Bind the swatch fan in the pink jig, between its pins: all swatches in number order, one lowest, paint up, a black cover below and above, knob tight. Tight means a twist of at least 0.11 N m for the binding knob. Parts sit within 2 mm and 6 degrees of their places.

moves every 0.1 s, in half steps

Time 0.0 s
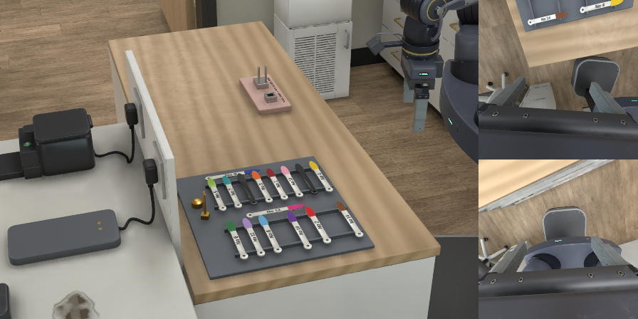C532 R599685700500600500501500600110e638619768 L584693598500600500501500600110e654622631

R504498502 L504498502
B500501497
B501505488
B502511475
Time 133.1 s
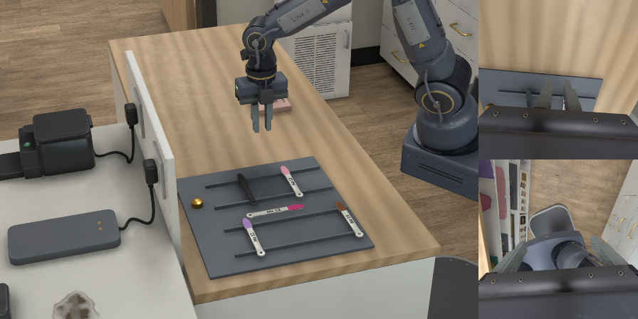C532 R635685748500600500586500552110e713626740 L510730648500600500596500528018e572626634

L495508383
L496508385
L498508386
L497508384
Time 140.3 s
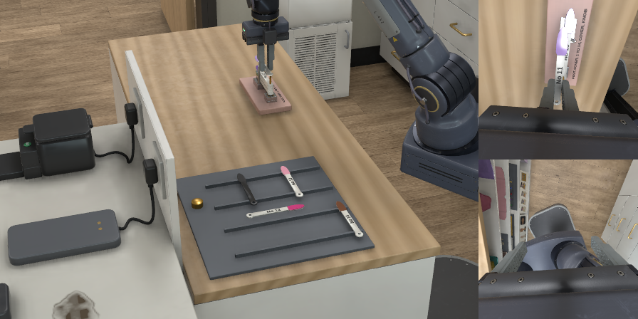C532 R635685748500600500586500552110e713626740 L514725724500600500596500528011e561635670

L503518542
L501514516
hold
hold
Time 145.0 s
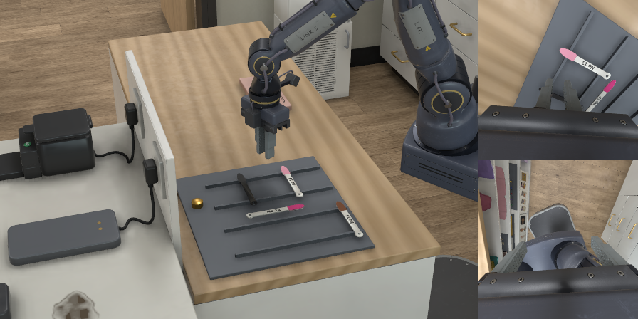C532 R635685748500600500586500552110e713626740 L511734630500600500563500422018e573627627

L499512389500540500500
L499512392500538500500
L500512417499530502500e493516465
L501512442499522502500e504518448
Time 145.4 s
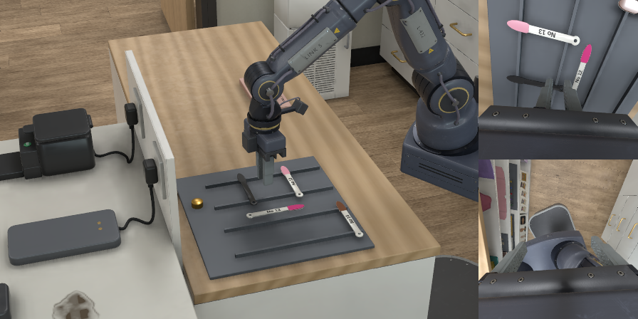C532 R635685748500600500586500552110e713626740 L511737608500600501540501409018e571630621

L501510458498516499500e513522435
L501508458498516499500e517526428
L501512462499512502500e515526436
L501524471e503524454
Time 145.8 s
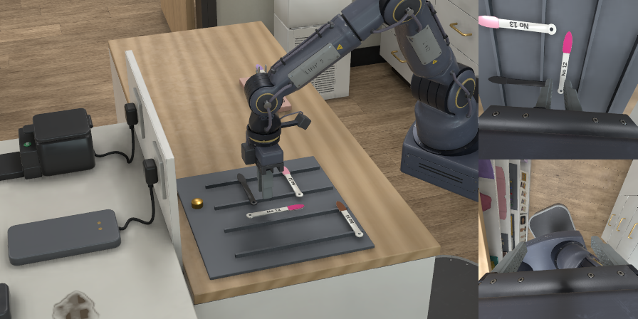C532 R635684748500600500586500552110e713626740 L510740598500600500528500404018e573635608

L501530485
L500520496500502500500
hold
hold
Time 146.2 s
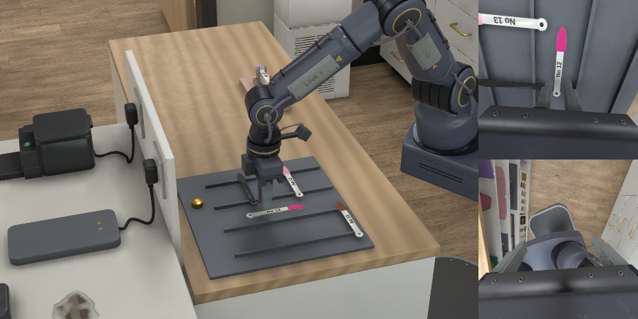C532 R635685748500600500586500552110e713626740 L510744596500600500527500404018e572638605

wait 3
L504498502
L503498504
hold
hold
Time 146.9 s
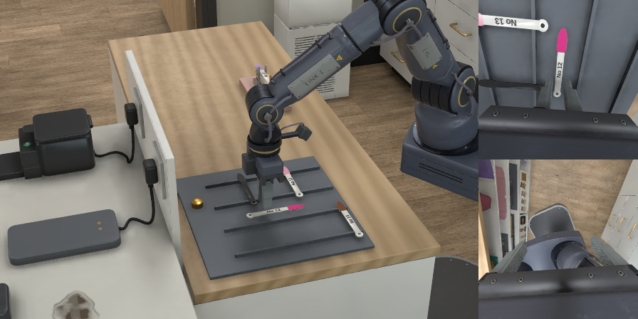C532 R635685748500600500586500552110e713626740 L510744597500600500527500404018e572638605

hold
L503512499
L503524499
L504530500
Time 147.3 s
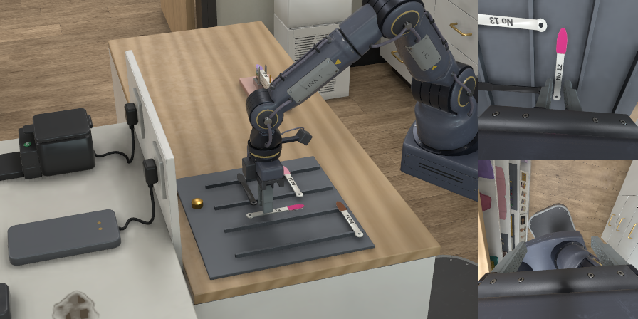C532 R635685748500600500586500552110e713626740 L511746596500600500527500404018e571639604

L502524501
L502514501
hold
hold
L502500501500500500490
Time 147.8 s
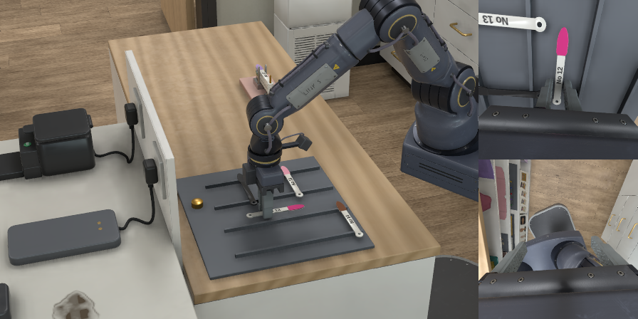C532 R635685748500600500586500552110e713626740 L511750597500600500527500404018e570640603

hold
hold
hold
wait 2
L503476504
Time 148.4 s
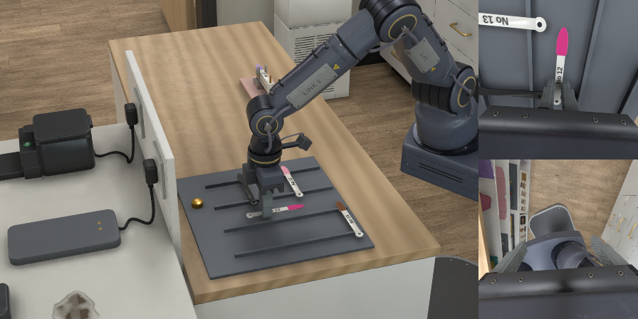C532 R635685748500600500586500552110e713626740 L511750597500600500527500404011e570640603

L503454513500498500500
L501442546500486500500
L504450581500474500500
L502462605500466500500
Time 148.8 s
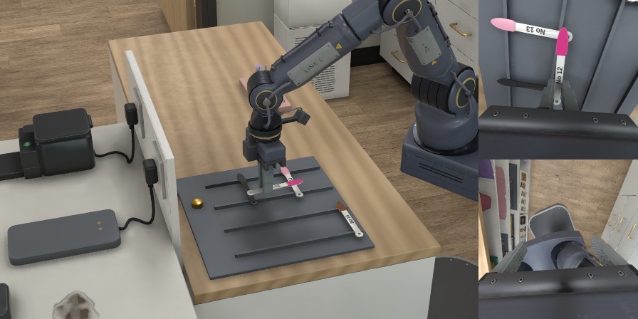C532 R635685748500600500586500552110e713626740 L511739608500600500538500408011e573634609

L502472614500462500500
L503480616500460500500
L504480619500458500500
L504480615500458500500
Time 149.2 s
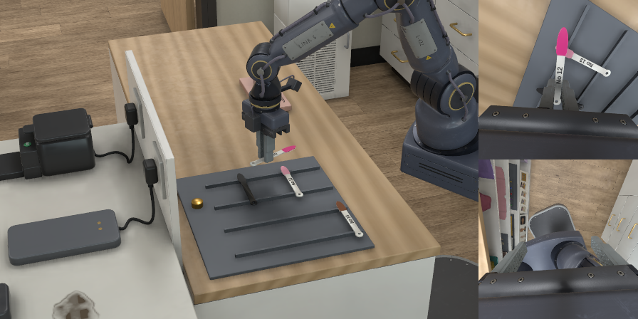C532 R635685748500600500586500552110e713626740 L512735632500600500562500422011e573631616

L504478615500460500500
L503478616500460500500
L505478617502458501500
L504480619502458501500
